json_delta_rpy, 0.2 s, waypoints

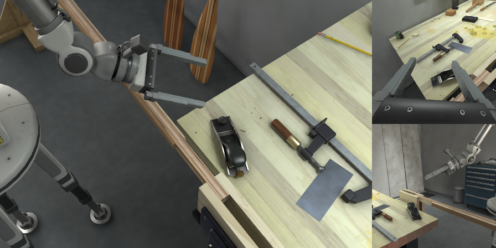R 465 -317 1119, 77 -49 -42, -61 -75 -25, 80. Camera 165 -693 1757, 30 42 -86, 81 -58 0

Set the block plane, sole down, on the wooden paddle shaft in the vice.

{"arm": {"position": {"x": 2.9, "y": -2.9, "z": -1.8}, "rotation": {"roll": 0.6, "pitch": 0.8, "yaw": -2.5}}}
